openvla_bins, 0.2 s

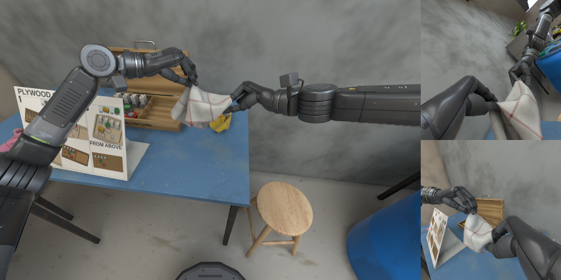R 48 -93 488, -77 42 48, -20 -87 44, 0, tips 15 41 125, 24 48 125, 6 48 126, -10 43 56, -22 42 51. L -52 -166 481, 59 34 73, -70 66 27, 0, tips 15 -40 126, 22 -52 126, 4 -50 127, -13 -47 122, -28 -49 109. Base. Head 0 42. Camera 561, 0 -69 -72

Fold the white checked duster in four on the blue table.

132 121 125 147 142 118 0 128 128 128 128 128 128 128 128 128 128 128 128 128 128 128 128 130 130 128 128 128 0 128 128 128 128 128 128 128 128 128 128 128 128 128 128 128 128 128 128 128 128
